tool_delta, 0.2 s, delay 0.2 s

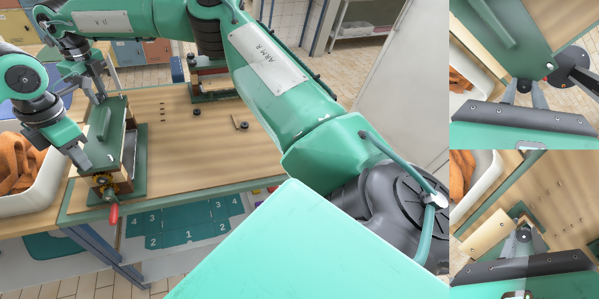R -369 372 551, 0 100 0, 29 0 96, 29. L -315 371 308, 0 100 1, 81 0 -59, 29. Base. Head -44 47. Camera 534, 0 74 68, 100 0 0

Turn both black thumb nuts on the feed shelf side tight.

R501500501500500614471 L500500500500499613471 B500500500
